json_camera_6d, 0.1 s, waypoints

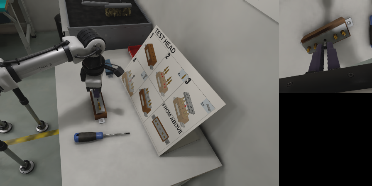R -164 -1 654, -12 63 76, 9 77 -63, 9. Camera 617, 13 -63 -77
{"arm": {"position": [-0.164, -0.001, 0.654], "rotation": [0.989, 0.009, 0.149, 0.088, 0.774, -0.628], "gripper": 0.009}}

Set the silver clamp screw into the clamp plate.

{"arm": {"position": [-0.164, 0.002, 0.657], "rotation": [0.989, 0.011, 0.147, 0.085, 0.773, -0.629], "gripper": 0.000}}
